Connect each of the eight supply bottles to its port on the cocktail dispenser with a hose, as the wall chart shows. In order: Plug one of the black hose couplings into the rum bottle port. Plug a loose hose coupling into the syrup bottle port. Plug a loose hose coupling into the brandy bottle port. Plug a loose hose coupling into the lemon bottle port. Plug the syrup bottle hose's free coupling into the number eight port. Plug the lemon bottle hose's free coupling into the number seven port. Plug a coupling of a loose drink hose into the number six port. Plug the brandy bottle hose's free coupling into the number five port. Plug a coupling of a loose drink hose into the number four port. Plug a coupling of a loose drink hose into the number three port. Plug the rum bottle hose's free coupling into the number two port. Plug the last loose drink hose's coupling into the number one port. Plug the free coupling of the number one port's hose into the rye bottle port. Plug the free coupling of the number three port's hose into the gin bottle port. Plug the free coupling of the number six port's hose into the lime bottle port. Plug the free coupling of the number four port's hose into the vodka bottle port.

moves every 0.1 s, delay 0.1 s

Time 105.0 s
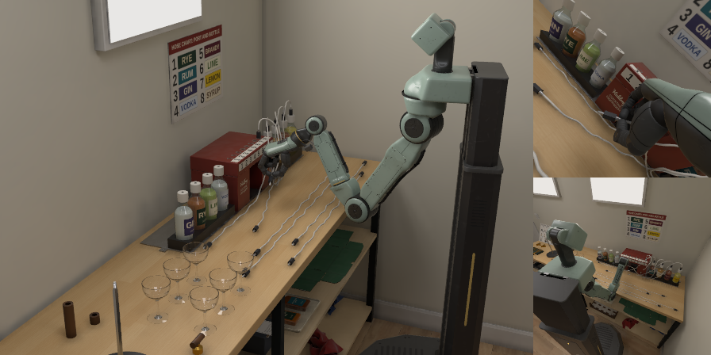C520 R512738893482598509402481509000t523546629i526565631m508554576r486551567e593757861

R500464530519501500500t500505497i500495497
R498465529518501499500t500506497i501494497
R497466529518502498500t500505497i501495497
R495468528518502497500t500506497i501494497
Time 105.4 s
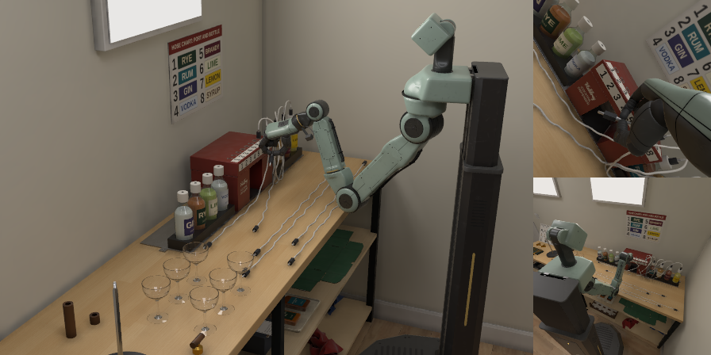C520 R512722908482592535402479504000t523546629i525565631m508554576r486551567e585750867

R492470528519502496500
R490474528519503496500t500507497i501493496
R488477528518503495500t501508496i502492496
R486482529518502494500
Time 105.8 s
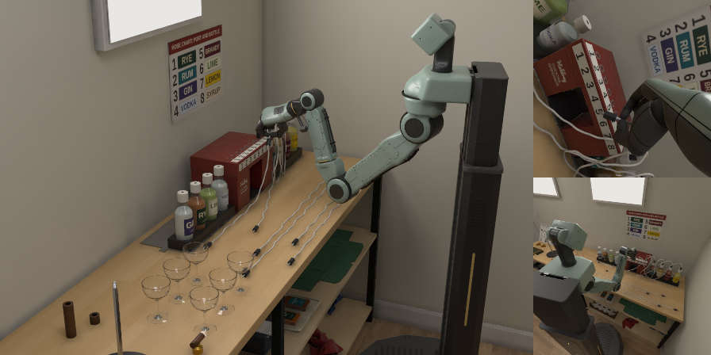C520 R509709922489580559401484503000t523546629i525565631m508554576r486551567e576742870

R484487529518502494500
R482493528518502494500
R481499525517502494500t500508496
R482506521517503495500
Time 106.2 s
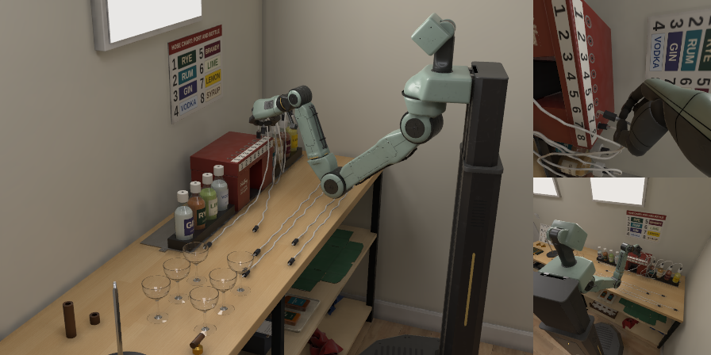C520 R503702936498563578400493503000t523546629i526565631m508554576r486551567e571738870

R484511516516502496500
R487513510514501497500
R490513505511501497500
hold
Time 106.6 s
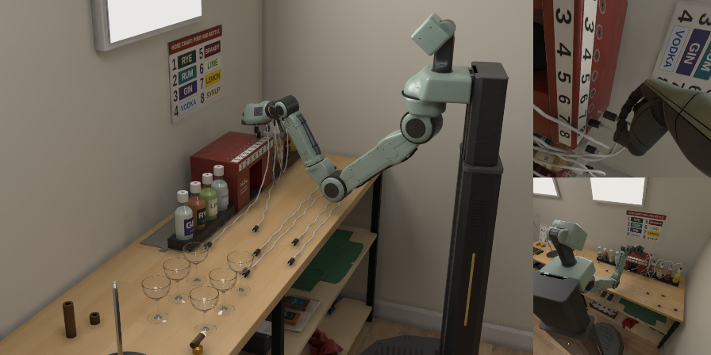C520 R496705944506542591400500506000t523546629i526565631m508554576r486551567e572742865

R498504500
R500501500t500506497i500494497
Rt500504498i500496498
Rm500500501r500500501
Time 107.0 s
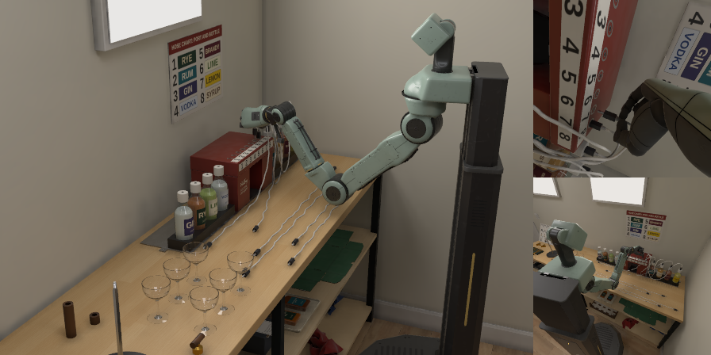C520 R496706945506539592400501506000t523546629i526565631m508554576r486551567e573742864

Rt500504498m500500502r500500502
Rr500499502
hold
hold
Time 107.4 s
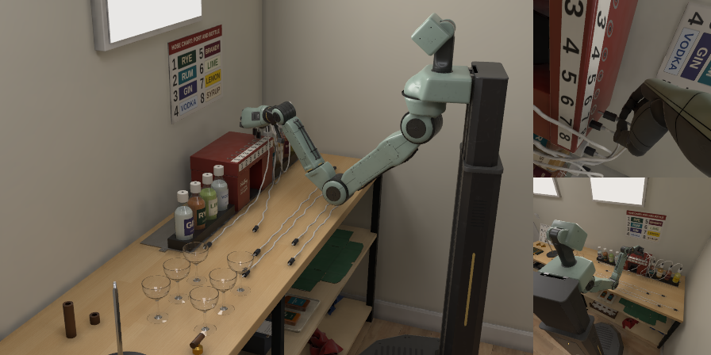C520 R496706944506539592400501506000t523545629i525565631m508554578r486551569e573742864

R500504500501500501500
R500508500
R500508500
R500506500501500500500
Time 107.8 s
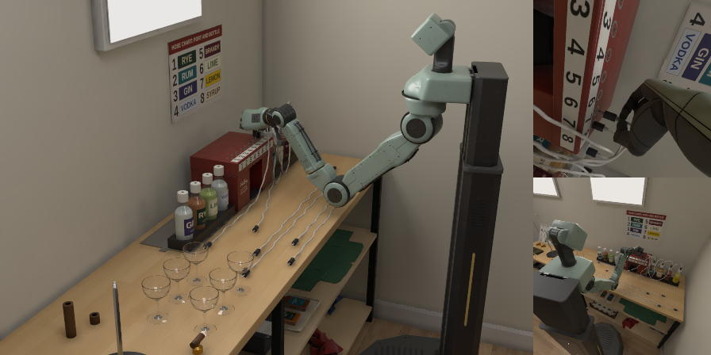C520 R496708945506539592400500506000t523545629i525565631m508554578r486550569e574744863

R499505500
R499505499
hold
Rt500505498
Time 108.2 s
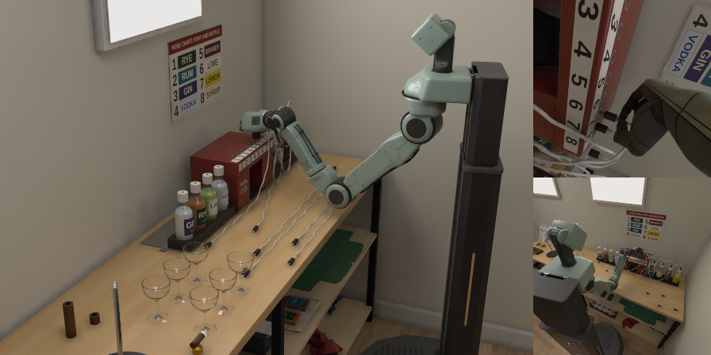C520 R495710944506538592400499506000t523545629i525565631m508554578r486550569e575745862

Ri500495497r500501499
Rt501506497i501494496m500500499
Rt501507497i501493496
R500505500t501508496i502492496m500500498r500500499
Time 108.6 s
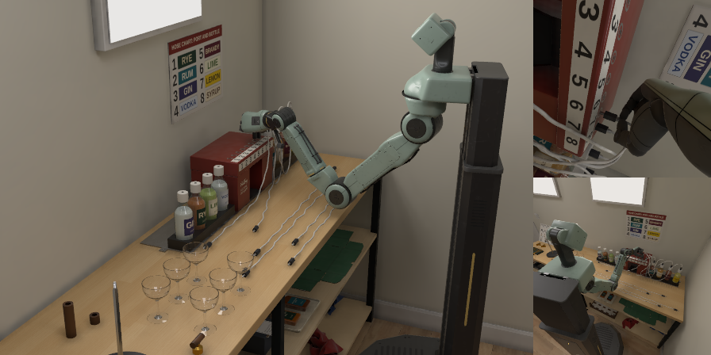C520 R495710944506538592400499506000t522545629i525565631m508554577r486551569e575745862

R500509500
R500513501
R500515501
R500518501
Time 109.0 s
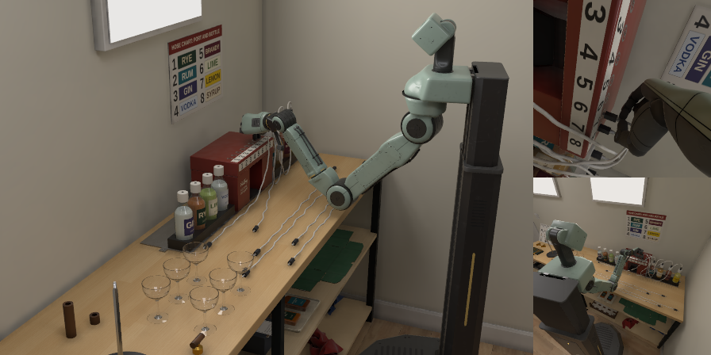C520 R496712944505537593400499506000t521546629i526565631m508554576r486551568e576746862

R500519501
R499516501
R499517501
hold
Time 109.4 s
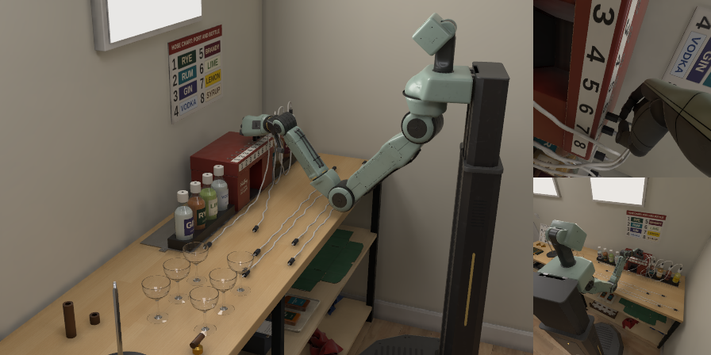C520 R496713944505537593400497506000t519546628i526565632m508554576r486551568e578747861

hold
R499511501
R500505501
R500501501
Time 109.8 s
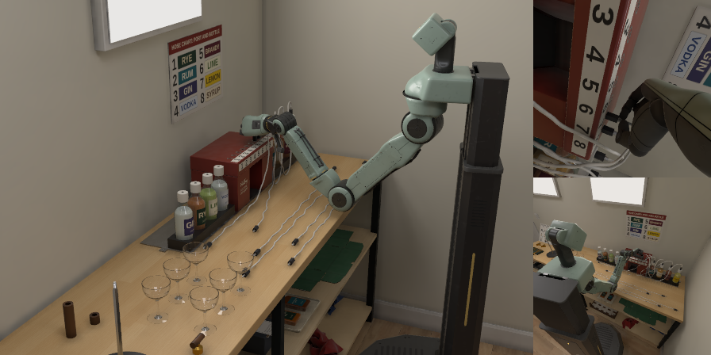C520 R496713944505538593400498506000t519546628i526565632m508554576r486551568e577747861

R500498501
R500498500t503504498i500496497m500500503r500499502
Rt502497499i498504498m500499507r500498507
R500499500t502492500i498510499m500499512r500497509
